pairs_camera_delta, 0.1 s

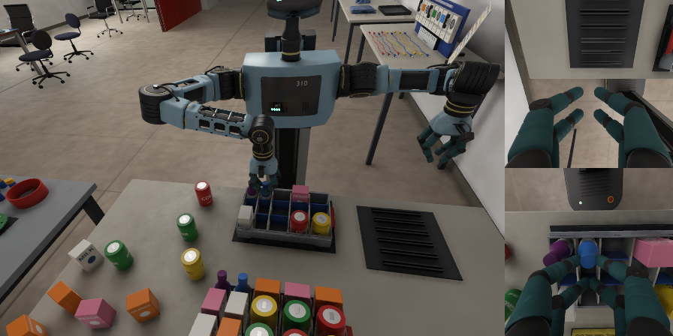R 41 64 834, 7 76 65, 98 6 -18, 15, tips 19 -17 130, 19 15 130, -19 6 130, -19 -5 130. L 515 -38 717, 6 75 66, -98 -7 18, 14, tips 18 15 131, 19 -15 131, -19 -16 131, -19 15 131. Base. Camera 703, -6 -75 -66

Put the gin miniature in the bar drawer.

R: position x=+0 y=+1 z=+1 grip=+5 thumb thumb_x=+0 thumb_y=-3 thumb_z=+0 index index_x=+0 index_y=+3 index_z=+0 middle middle_x=+0 middle_y=+3 middle_z=+0 ring ring_x=+0 ring_y=-3 ring_z=+0 | L: position x=+0 y=+0 z=+0 grip=+1 index index_x=+0 index_y=+0 index_z=+0 middle middle_x=+0 middle_y=+0 middle_z=+0 ring ring_x=+0 ring_y=+0 ring_z=+0 | base forward=+0 left=+0 turn_left=+0.0
